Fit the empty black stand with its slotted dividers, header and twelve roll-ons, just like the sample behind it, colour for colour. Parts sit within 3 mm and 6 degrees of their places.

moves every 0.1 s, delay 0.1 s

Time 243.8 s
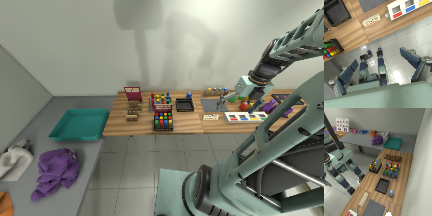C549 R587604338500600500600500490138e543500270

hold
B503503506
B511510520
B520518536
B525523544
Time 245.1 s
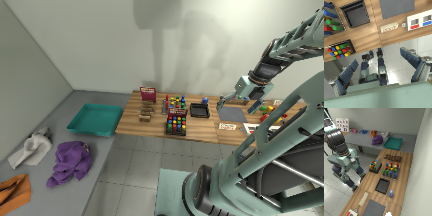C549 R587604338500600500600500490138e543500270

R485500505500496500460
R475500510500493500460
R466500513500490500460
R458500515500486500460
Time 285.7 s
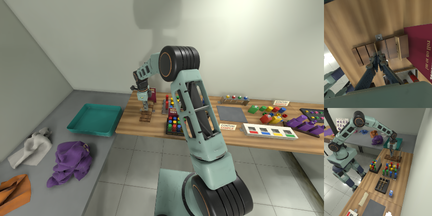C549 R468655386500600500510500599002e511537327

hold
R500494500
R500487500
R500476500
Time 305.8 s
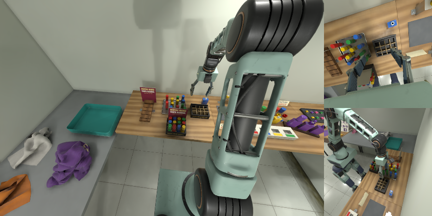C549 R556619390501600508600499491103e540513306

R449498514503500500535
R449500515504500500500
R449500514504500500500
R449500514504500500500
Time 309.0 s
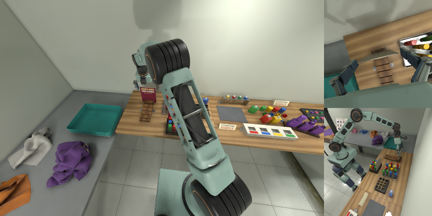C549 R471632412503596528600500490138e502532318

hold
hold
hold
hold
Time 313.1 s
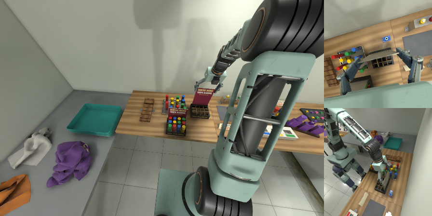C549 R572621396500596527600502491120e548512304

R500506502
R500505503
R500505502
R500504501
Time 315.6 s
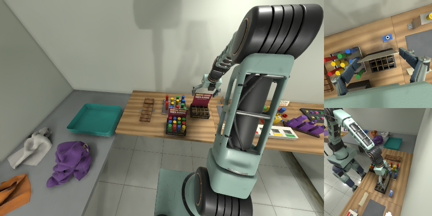C549 R572632397502597526600500491133e547516309

R499483499
R498479498
R495480496500501500460
R485485491500503500460
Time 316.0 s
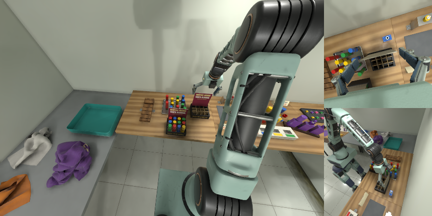C549 R571625397502597526600500491132e546513305

R475491484500506500460
R465495477501509499460
R459497473501511499460
R455499471501513500460
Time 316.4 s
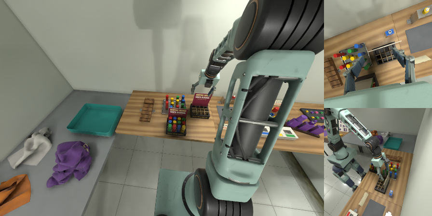C549 R559622388506596527598500480085e537507295

R456503471501513500460
R460511474501512500468
R465517480501511500500
R475525489501509500500
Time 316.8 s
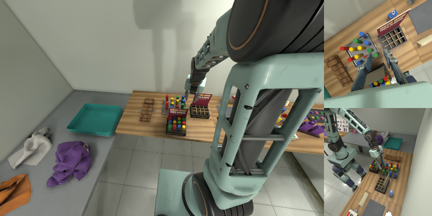C549 R541624377511596527593500463031e529504288

R486529496501507500500
R495525501500505500500
R499518502500503500500
R500509502
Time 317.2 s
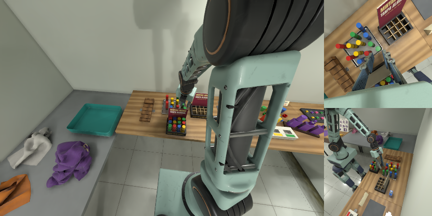C549 R536634374514595527589500454031e525506292

hold
hold
hold
R501505501
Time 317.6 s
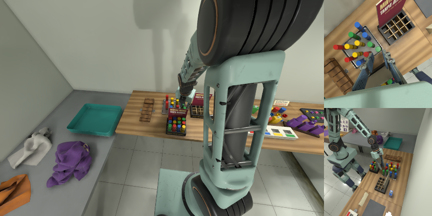C549 R536636375514595527588500453031e524507294

R503511502
R504517503
R504519504
R504516504
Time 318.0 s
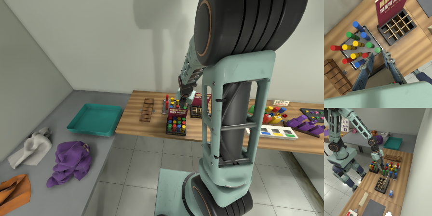C549 R537641376514595527589500454031e523509298

R502511503
R501507501
R501504501
hold
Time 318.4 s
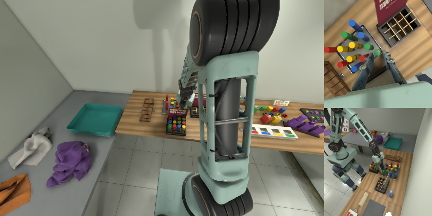C549 R538646377514595527588500453031e523512303

hold
R500500500500500500484
hold
hold
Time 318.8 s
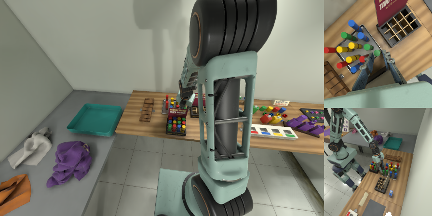C549 R538647377514595527588500453024e523512303

hold
R500499500
R500492500
R500484500
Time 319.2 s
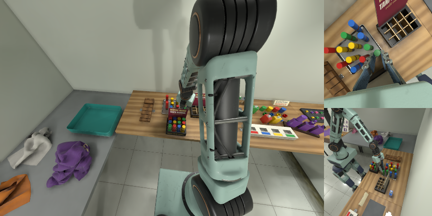C549 R538646377514595527588500453021e523511302

R503477500
R508474501
R520476504
R531481507
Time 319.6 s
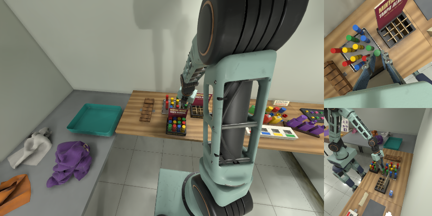C549 R540638378514595527589500454021e525508297

R541488509
R547494510
R552498511
R551500511
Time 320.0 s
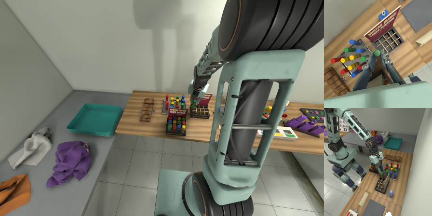C549 R559632382514595527589500453021e536508298

R547502511
R540503510
R527504508
R517504506
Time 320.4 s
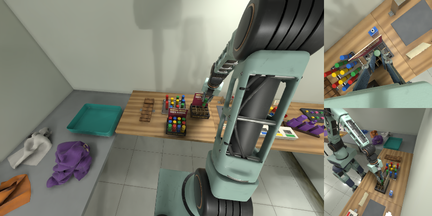C549 R576633386514595527589500453021e543511303

R507503503
hold
hold
hold
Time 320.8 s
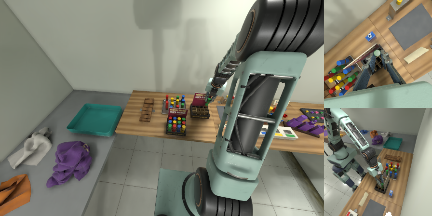C549 R580634388514595527588500453021e545512305

R501502501500500499500
R501505501499500498500
R501507501
R500508500
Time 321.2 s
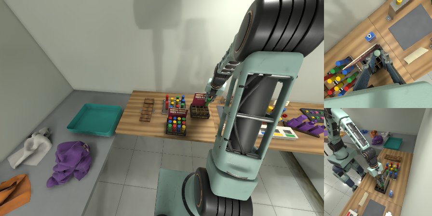C549 R580635388516595527589498453021e544513306

R500510500
R500512500
R500514500
R500514500
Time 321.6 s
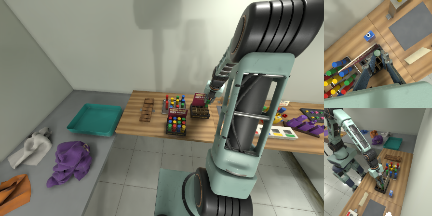C549 R580639388516595527588498453021e545515308

R500513500
R500511500
R500508499
R500504500
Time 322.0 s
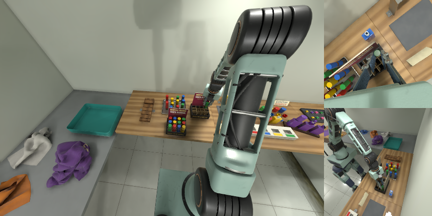C549 R580645388516595527588498453021e546517311

hold
hold
R500501500500500500510
R500501500500500500505
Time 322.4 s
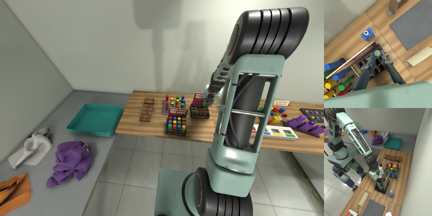C549 R580646388516595527588498453021e546517312

hold
hold
R499496499
R498490497
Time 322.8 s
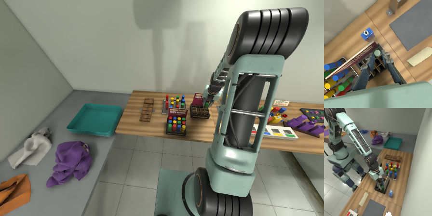C549 R580646388516595527588498453026e546518312

R495485496
R490484496
R480486499500500500505
R468489503
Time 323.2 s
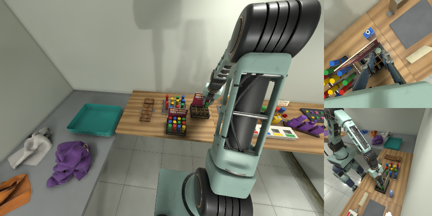C549 R578640387516595527588498453026e544514308

R459493505500500501500
R454497506
R452498507500499500500
R450499508500499500500
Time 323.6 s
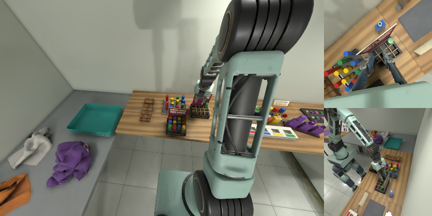C549 R559637389515595527589499454031e532512305

R451500508500499501500
R451501508500499501500
R454502508
R458503507
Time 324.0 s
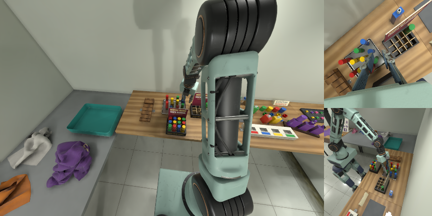C549 R540637391514595527589499455031e524513306

R468503506
R479504505
R490504503501499501500
R497502501
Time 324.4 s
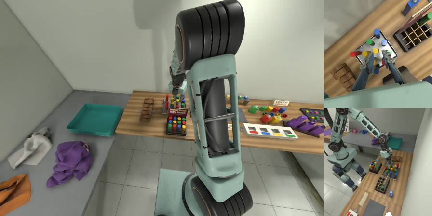C549 R526639394514595527589499455031e517516307

hold
R500500500500500500500
hold
hold
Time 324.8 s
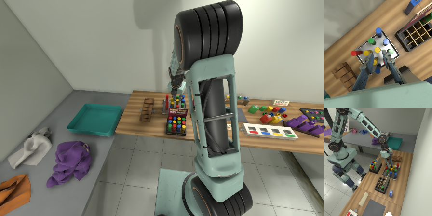C549 R525639394514595528590500456031e517516307

R501507502
R501514503
R502517504
R502514504
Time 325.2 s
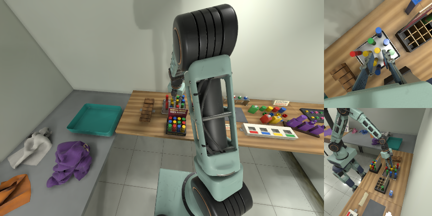C549 R526642395514595528590500455031e517518309

R502510503
R501506502
hold
R500501500
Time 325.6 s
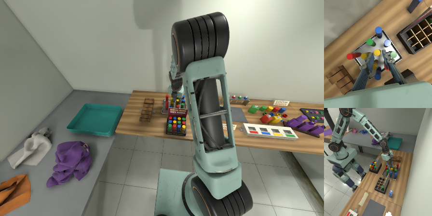C549 R526647396514595528590500455031e516520312

R500500500500500500484
hold
hold
hold
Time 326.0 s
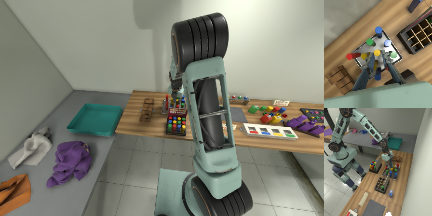C549 R526647396514595528590500455021e516520312

hold
hold
R500499500
R500491500
R500481500
